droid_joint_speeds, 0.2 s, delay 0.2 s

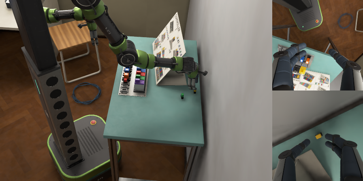R joints 22 19 57 42 -45 99, 627 -397 72, 19 -14 -97, -85 -52 -9, 40, tips 0 -29 146, 12 28 147, -12 28 147. L joints -39 -31 130 -38 -105 -82, 258 153 200, 2 -7 -100, 40 91 -5, 61, tips 0 39 146, 12 -39 147, -12 -39 147. Torso joints 827. Base. Camera -328 -1217 1303, 37 57 -73, 84 -54 1

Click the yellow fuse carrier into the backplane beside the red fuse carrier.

[0.00, 0.01, -0.02, 0.01, 0.01, -0.02, 0.68, 0.000, 0.000, 0.000, 0.000, 0.000, 0.000, 0.000, 0.000, 0.000, 0.00, 0.00, 0.00, 0.00, 0.00, 0.00, 0.52, 0.000, 0.000, 0.000, 0.000, 0.000, 0.000, 0.000, 0.000, 0.000, 0.000, 0.000, 0.000, 0.00]
